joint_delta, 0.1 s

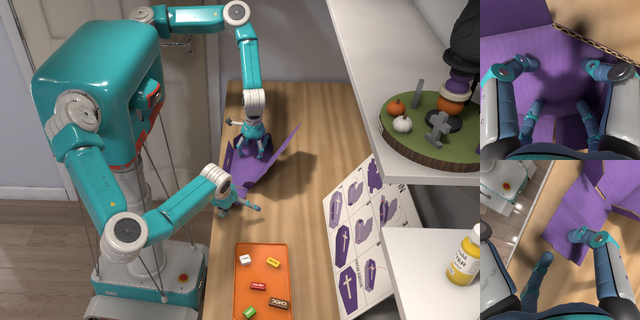R joints 43 55 -58 114 74 -61 68, 396 -162 27, 7 45 -89, 99 -15 0, 126, tips 0 -98 105, 22 0 124, 0 99 106, -22 0 124. L joints 93 33 -112 94 95 -52 23, 439 119 14, 1 -1 -100, -61 79 -1, 69, tips 0 41 123, 42 0 123, 0 -41 123, -42 0 123. Torso joints 486. Base. Camera 558 -1050 998, -10 74 -66, 99 14 1

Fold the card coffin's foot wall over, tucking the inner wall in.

R510486483490491508510500t500500500i500500500m500500500r500500500 L492490493491490506509499t500500500i501500502m500500500r502500501 B500500500
